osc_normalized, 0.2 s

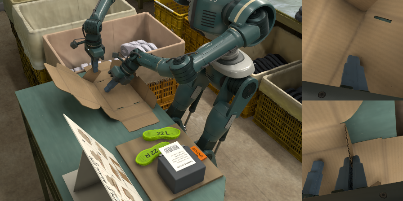R 509 -220 76, 4 -1 -100, -1 -100 1, 3. L 492 -128 17, 63 -23 -74, -77 -23 -59, 0. Base. Camera 972 1055 966, -40 -67 -62, -87 50 2

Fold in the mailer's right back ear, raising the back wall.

[-0.118, 0.000, -0.063, 0.003, -0.093, -0.001, 0.89, 0.000, 0.000, 0.000, 0.000, 0.000, 0.000, 1.00, 0.000, 0.000, 0.000]
